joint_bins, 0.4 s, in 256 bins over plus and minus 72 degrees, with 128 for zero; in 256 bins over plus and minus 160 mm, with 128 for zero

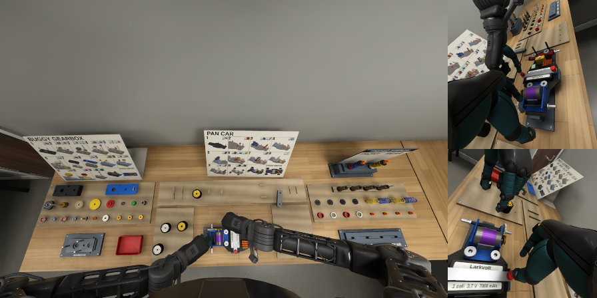R joints 6 47 -79 124 2 -42 18, 164 -31 85, 0 0 -100, 39 92 0, 14, tips 15 27 124, 15 67 125, 7 43 74, -10 41 66. L joints -8 60 -83 134 -29 -44 47, 80 93 111, 0 0 -100, -58 82 0, 37, tips 15 -11 124, 15 -83 125, 6 -44 74, -10 -40 66. Torso joints 657. Base. Head 0 69. Camera 216 0 888, 36 0 -93, 0 -100 0

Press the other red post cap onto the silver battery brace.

127 126 128 123 127 131 128 37 128 128 128 128 128 128 128 128 128 128 128 128 128 128 128 128 128 128 128 97 128 128 128 128 128 128 128 128 128 128 128 128 128 128 128 128 128 128
